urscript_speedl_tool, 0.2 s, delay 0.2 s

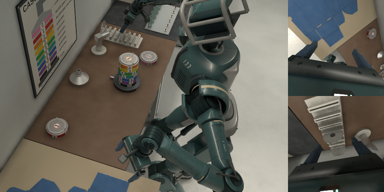R 5 1268 1649, -38 92 11, -30 -1 -95, 94. L 32 1127 679, -36 93 9, -42 -25 87, 110. Base. Camera 2141, 6 74 66, 100 -9 0

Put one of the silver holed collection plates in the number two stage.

speedl(in_tool([0.046, -0.007, 0.104, 0.00, 0.00, 0.00]), a=5) # right
rq_move(46) # right
speedl(in_tool([0.000, 0.000, 0.000, 0.00, 0.00, 0.00]), a=5) # left
rq_move(0) # left
set_base([0.000, 0.000, 0.00])
